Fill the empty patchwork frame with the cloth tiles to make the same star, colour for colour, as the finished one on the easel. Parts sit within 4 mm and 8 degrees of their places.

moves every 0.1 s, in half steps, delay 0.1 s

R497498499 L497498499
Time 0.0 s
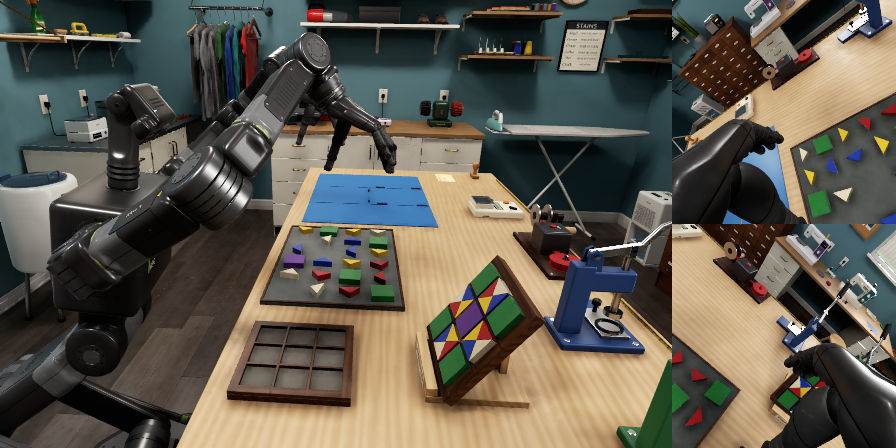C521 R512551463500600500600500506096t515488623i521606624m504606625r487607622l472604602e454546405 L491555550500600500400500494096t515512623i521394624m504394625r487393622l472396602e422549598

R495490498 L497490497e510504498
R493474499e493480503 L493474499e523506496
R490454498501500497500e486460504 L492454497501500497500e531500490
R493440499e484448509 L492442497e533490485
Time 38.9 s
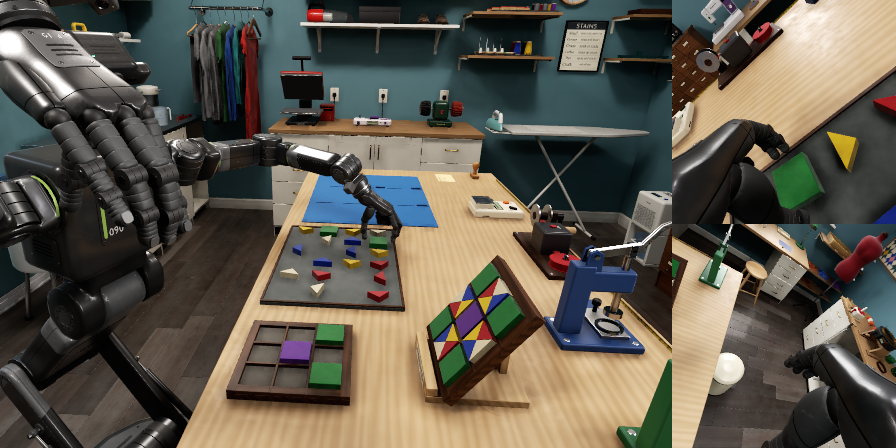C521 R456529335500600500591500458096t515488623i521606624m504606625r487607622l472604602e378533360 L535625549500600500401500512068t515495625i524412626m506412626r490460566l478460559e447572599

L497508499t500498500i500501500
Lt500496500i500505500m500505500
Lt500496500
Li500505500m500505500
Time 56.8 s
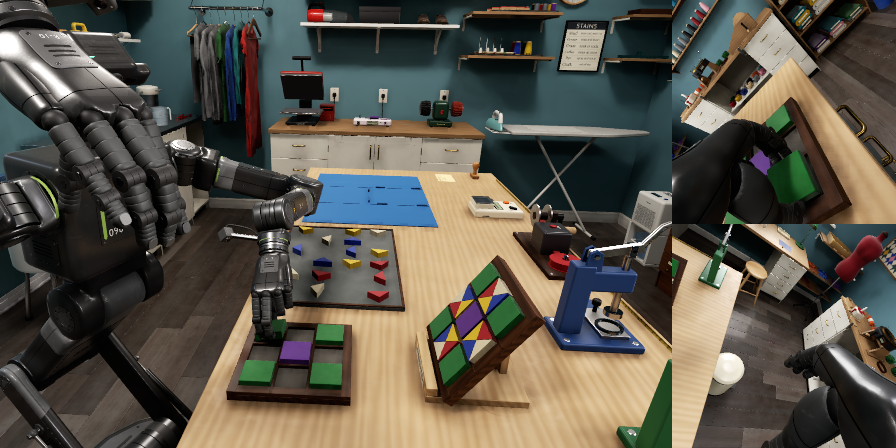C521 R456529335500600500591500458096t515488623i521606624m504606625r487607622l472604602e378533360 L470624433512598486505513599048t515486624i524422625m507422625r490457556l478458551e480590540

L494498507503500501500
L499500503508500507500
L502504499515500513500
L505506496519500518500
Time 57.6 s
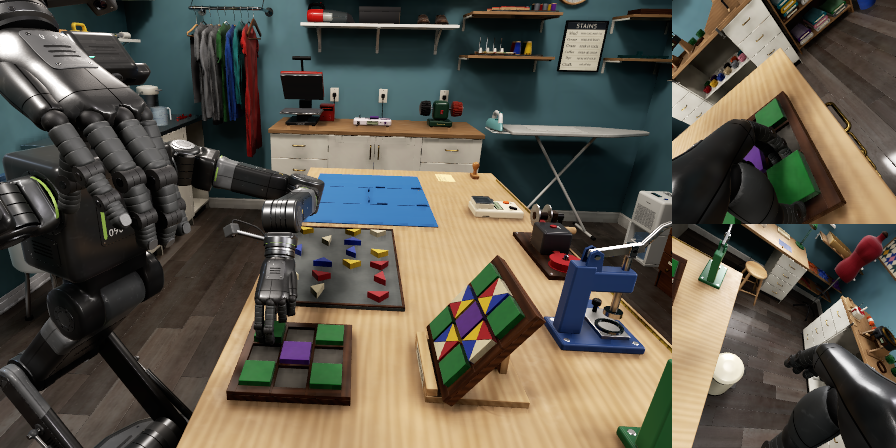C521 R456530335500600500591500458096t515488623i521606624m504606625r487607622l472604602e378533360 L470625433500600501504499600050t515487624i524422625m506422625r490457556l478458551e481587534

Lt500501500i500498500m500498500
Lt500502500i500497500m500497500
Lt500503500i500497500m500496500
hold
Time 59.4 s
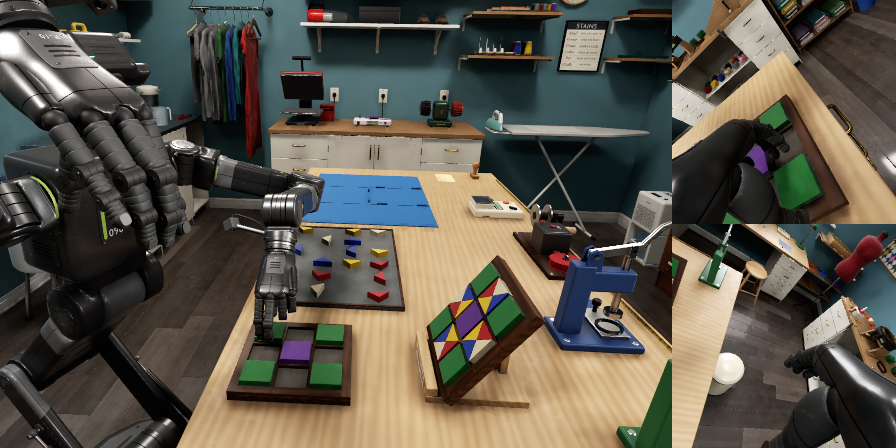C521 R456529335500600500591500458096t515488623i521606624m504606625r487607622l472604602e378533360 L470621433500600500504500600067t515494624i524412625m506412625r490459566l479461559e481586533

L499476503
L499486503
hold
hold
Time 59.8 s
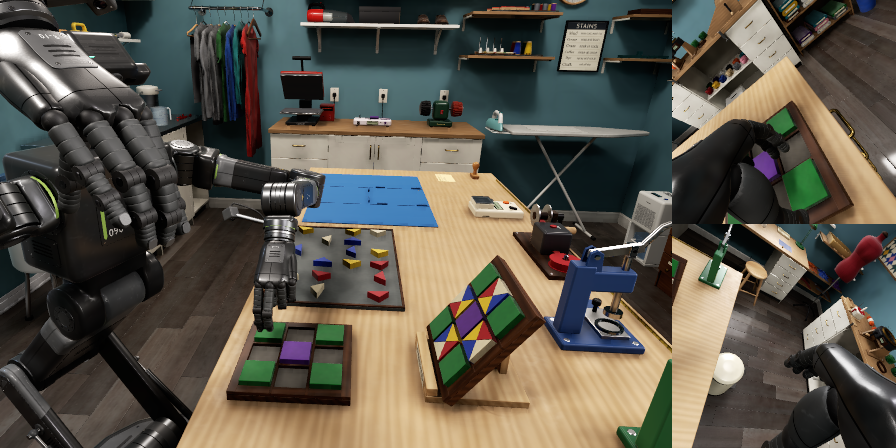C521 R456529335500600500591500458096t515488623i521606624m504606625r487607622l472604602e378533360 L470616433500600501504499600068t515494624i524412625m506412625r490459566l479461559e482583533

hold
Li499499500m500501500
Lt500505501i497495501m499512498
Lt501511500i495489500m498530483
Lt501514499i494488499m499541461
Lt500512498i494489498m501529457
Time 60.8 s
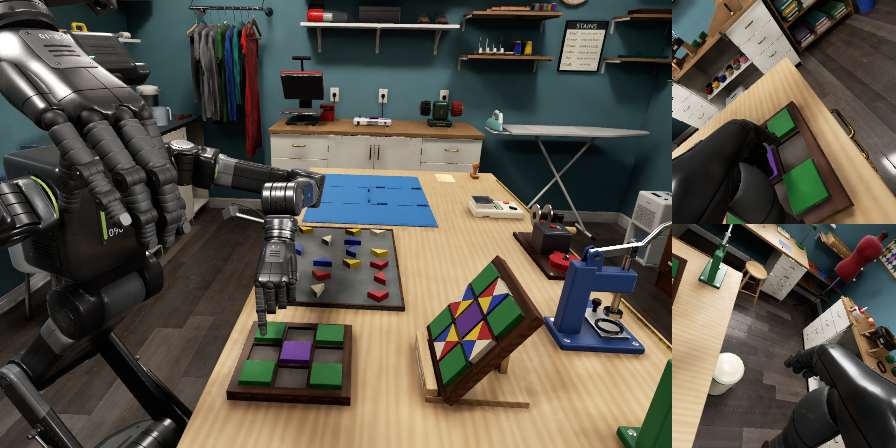C521 R456529335500600500591500458096t515488623i521606624m504606625r487607622l472604602e378533360 L470616433500600501504499600071t515512623i515394624m506456577r490459566l479461559e482583533

hold
L517498512t500489502i500505502
L537498527498498501500t501485501i500511502
L567498546t500485497i500514501
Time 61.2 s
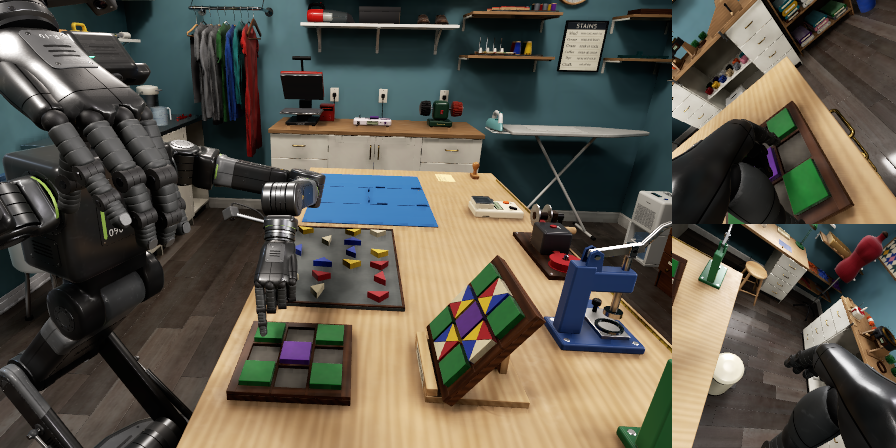C521 R456529335500600500591500458096t515488623i521606624m504606625r487607622l472604602e378533360 L471616433500600501504499600068t515509623i515395624m506456574r490459566l479461559e482583533

L587498561498496501500t500489492i500512496e496494563
L603498572497496499500t501488484i500510490
L610496577t501490486i501511483
L613498578497498499500t500492491i501511487
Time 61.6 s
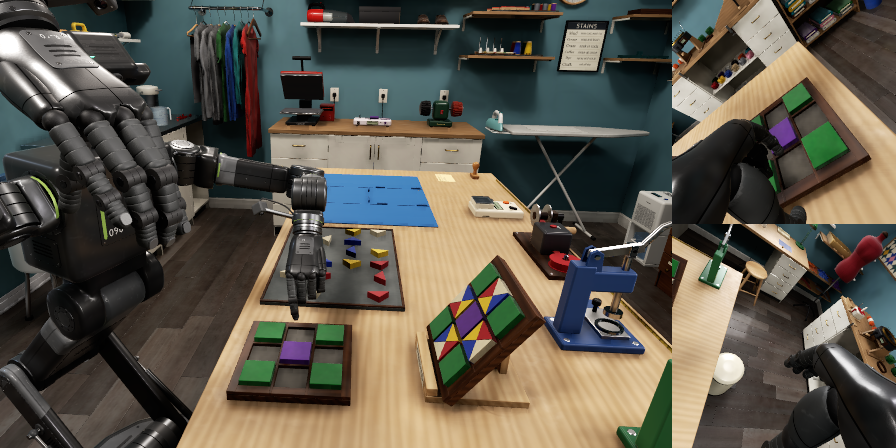C521 R456529335500600500591500458096t515488623i521606624m504606625r487607622l472604602e378533360 L486616443500600499502501600039t516490616i515414621m506456574r490459566l479461559e481582544

L614498578497496499500i500503493
L614500578497496499500t500497499i500503498
L613504578497496499500t500499499
L606516573497496499500t500497499i500505499m501500499r500500499l500500499
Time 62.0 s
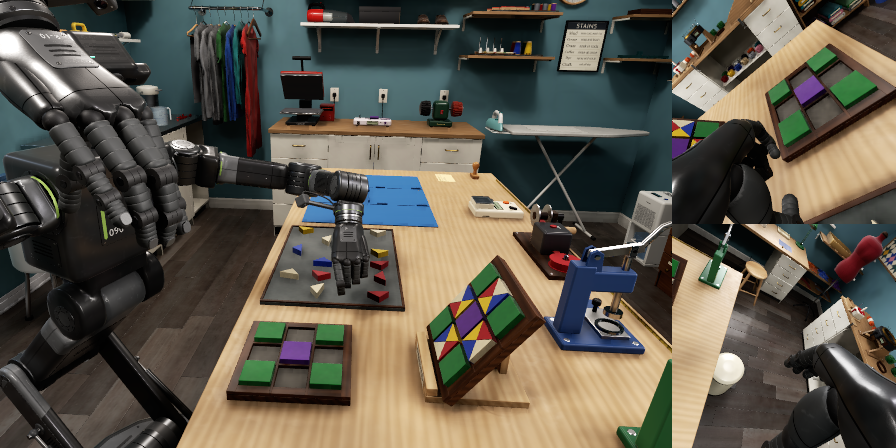C521 R456529335500600500591500458096t515488623i521606624m504606625r487607622l472604602e378533360 L508616458500600497500503600027t516482607i516423608m506456574r490459566l479461559e479583553

L596530566t500500499i500501500m501500500r500501500l500500501e498504505
L565542547498498501500t500498500i500502500m500500499r500500499l500500499
L538542526t500500501i500499500m500500501r500500501l500500501
L513528509
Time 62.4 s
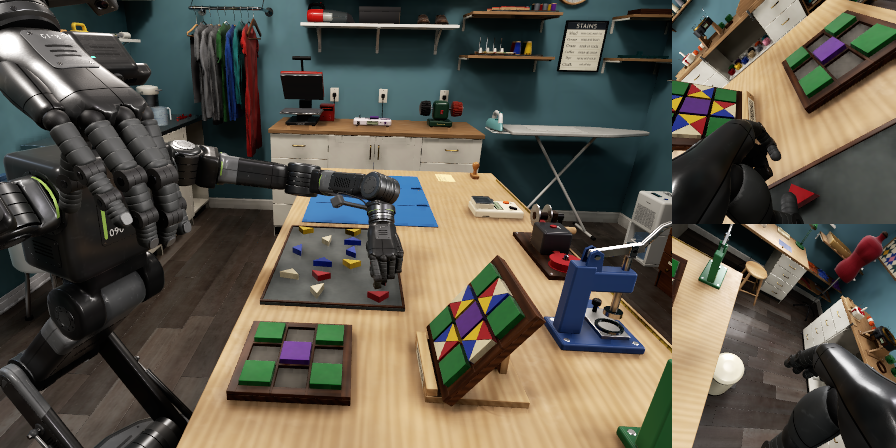C521 R456529335500600500591500458096t515488623i521606624m504606625r487607622l472604602e378533360 L526621470500600496498504600024t516480606i516426607m506456574r490460565l479461559e478584554

L503512503t500501500
hold
hold
hold
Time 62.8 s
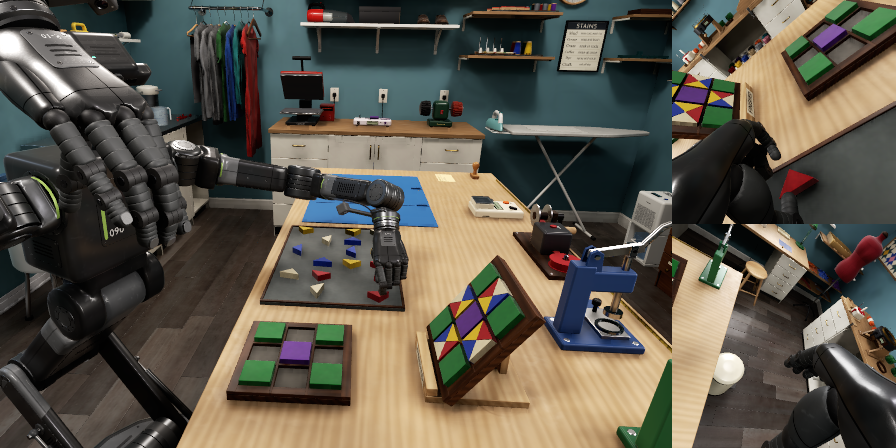C521 R456529335500600500591500458096t515488623i521606624m504606625r487607622l472604602e378533360 L528625471500600495498505600024t516480606i516426607m506456574r490460566l478461560e478586554

hold
hold
L497496499
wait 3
L496506502
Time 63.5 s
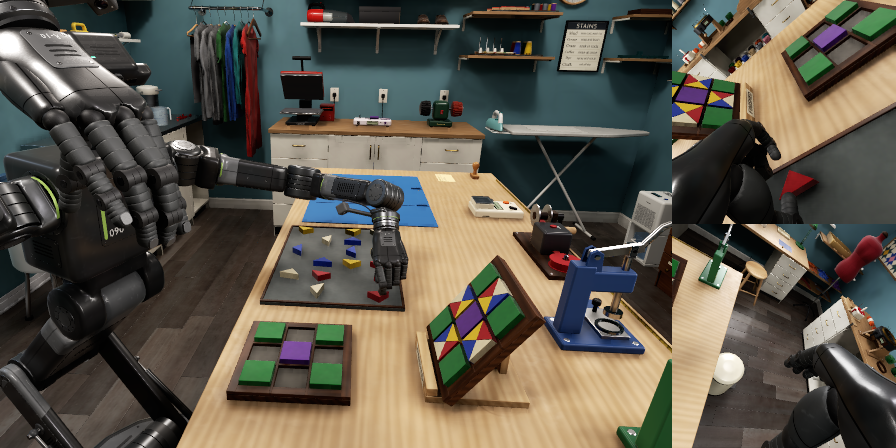C521 R456529335500600500591500458096t515488623i521606624m504606625r487607622l472604602e378533360 L528625471500600496498504600024t516480606i516426607m506456574r490460566l478461560e478585554

L496514502
L498520501499498498500
L498520501t501498500i500502500
L498514501m500500499r500500499l501500499
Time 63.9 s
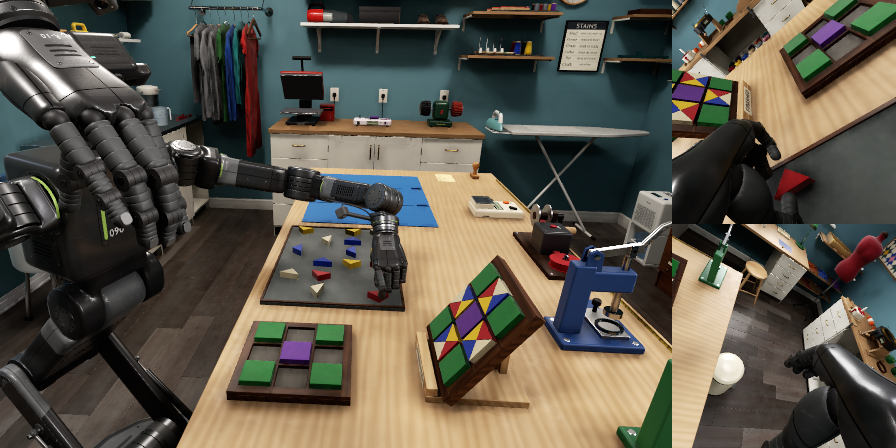C521 R456529335500600500591500458096t515488623i521606624m504606625r487607622l472604602e378533360 L528628471500600495497505600024t516480606i516426607m506456574r490460566l478461560e478587554

L498508501t500499500m500501500r500500499
Li500501500m500500499
L498502501t500498500i500502500m500500497r500500498l500500498
Lt500499500i500501500m499500500r500500501l500500501
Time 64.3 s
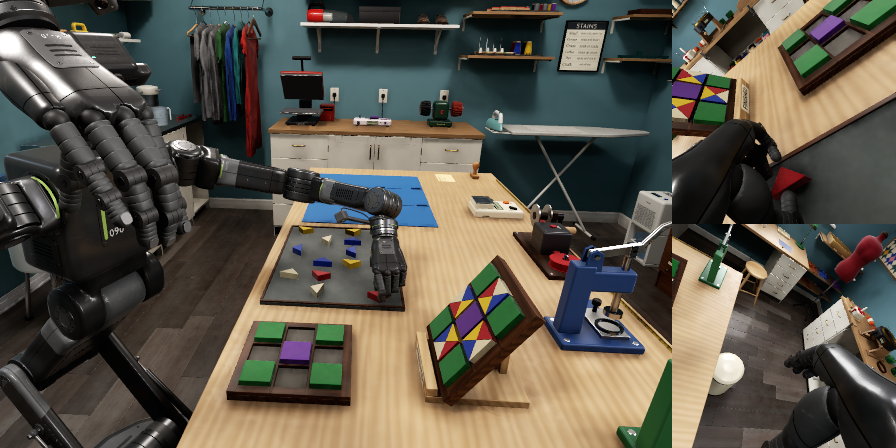C521 R456529335500600500591500458096t515488623i521606624m504606625r487607622l472604602e378533360 L528630471501600495497505600021t516479606i517428607m506456574r490460565l479461559e477588554

Lt500498500i500502500m500500499r500500499l500500499
Lt501496500i501504500m500500502r500500501l500500501
Li501504500
Lt501497500i501504501
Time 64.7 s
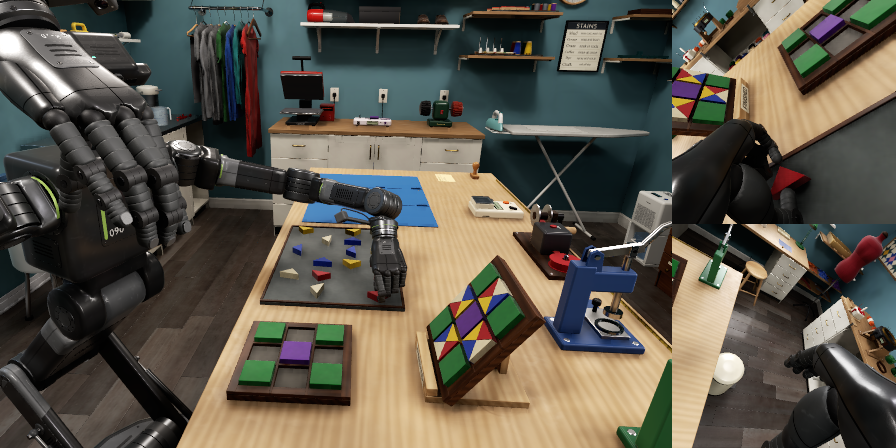C521 R456529335500600500591500458096t515488623i521606624m504606625r487607622l472604602e378533360 L528630471501600495497505600016t517475606i517431607m506456573r490460565l479461559e477588554

Lt500498500i500504501
Lt500498500i500505500
Lt500497500i500505500
Lt500501499i500501499
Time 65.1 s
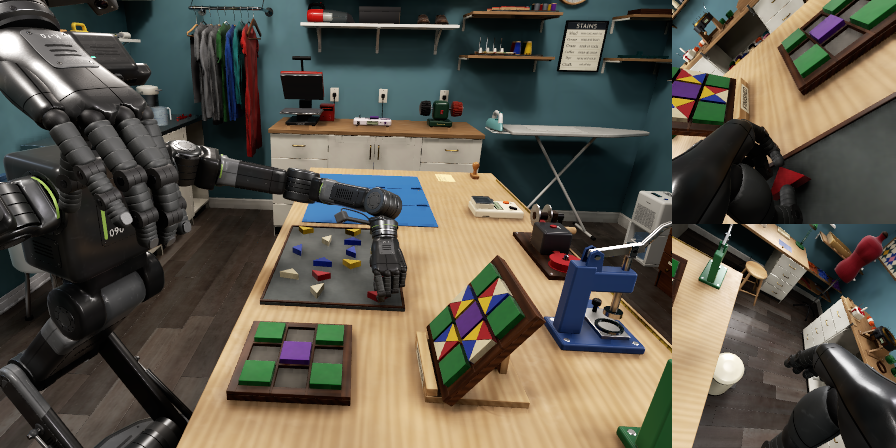C521 R456529335500600500591500458096t515488623i521606624m504606625r487607622l472604602e378533360 L528630471501600495497505600012t517473607i518436608m506456574r490460566l478461560e477588554

Lt500499499i500502498m500500498r500500498l501500498
Lm500500497r500500497
L498496501t500497499i500503499m500500497r500500497l501500497
L498492501m500500497r500499497
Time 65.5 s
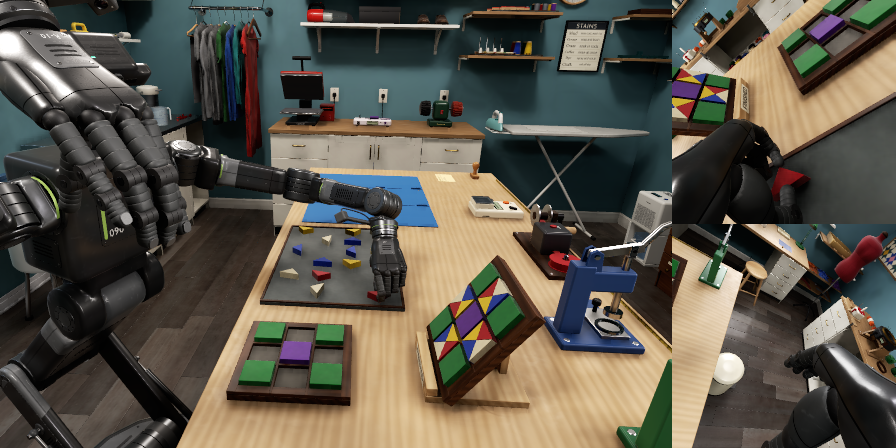C521 R456529335500600500591500458096t515488623i521606624m504606625r487607622l472604602e378533360 L528630471501600495497505600012t517473606i518436607m506456572r490460564l479461558e477588554

L498482501t500498499m500500497l500499498
L498466501
L488452483500502500500
L473444455
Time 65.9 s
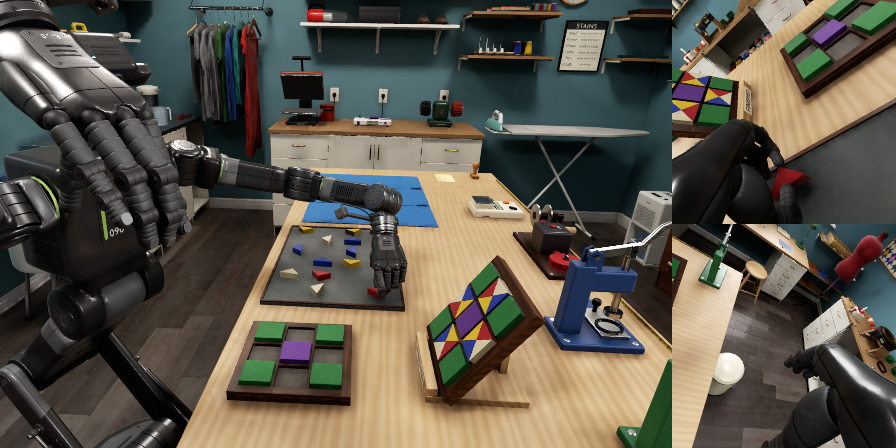C521 R456529335500600500591500458096t515488623i521606624m504606625r487607622l472604602e378533360 L528626471501600495497505600011t517472606i517435608m506456569r490459561l479460555e478587554

L454450424500504500500e516478458
L445464402500504500500e516482444
L438480392500506500500e514490434
L436492388500506500500e511498427
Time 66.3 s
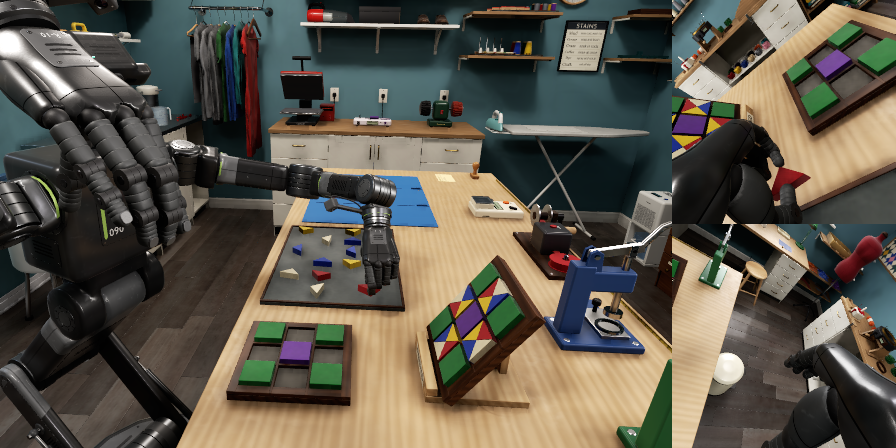C521 R456529335500600500591500458096t515488623i521606624m504606625r487607622l472604602e378533360 L520618456500600495499505600011t517472607i517435608m506456568r490459561l479460555e480583548

L435496391e508498422
L437498390500504500500e504498417
L436500393500504500500e501500414
L440502398500506500500e497500416
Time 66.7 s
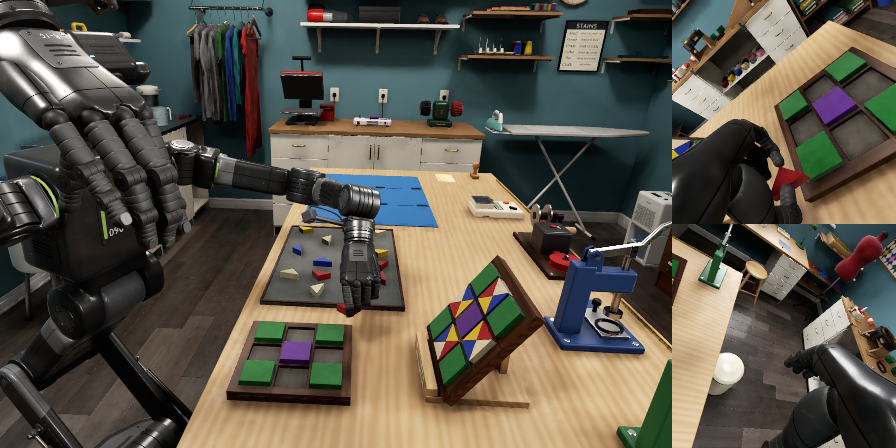C521 R456529335500600500591500458096t515488623i521606624m504606625r487607622l472604602e378533360 L508618435500600496503504600011t517472607i517435608m506456568r490459561l479460555e482582534

L451508417
L468520444
L481522473
L492516493
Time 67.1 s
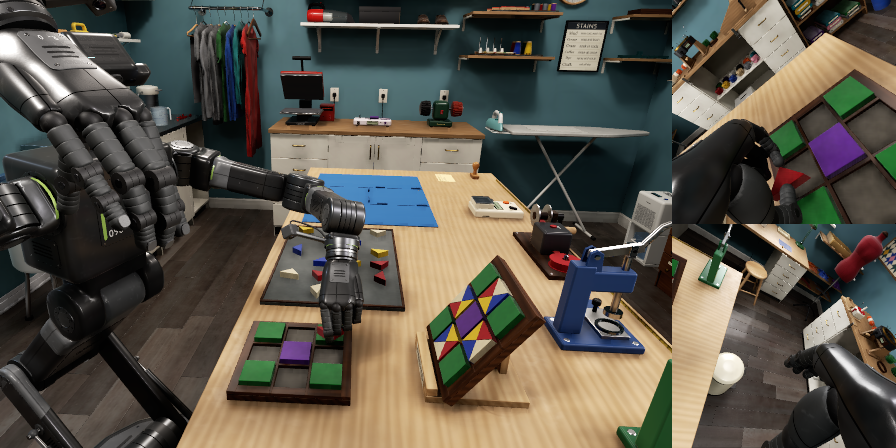C521 R456530335500600500591500458096t515488623i521606624m504606625r487607622l472604602e378533360 L500621420500600496505504600011t517472606i517435608m506456568r490459561l479460555e481583520

L498502501497502499500
hold
hold
L497506503499504498500
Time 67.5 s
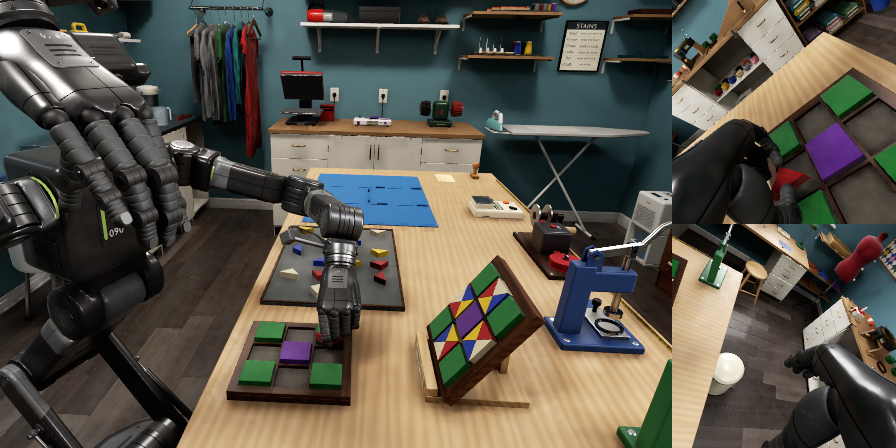C521 R456529335500600500591500458096t515488623i521606624m504606625r487607622l472604602e378533360 L499622419500600496506504600011t517472607i517435608m506456568r490459561l479460555e481584519

L496514506499510498500
L498520505
L500520504
L499514503
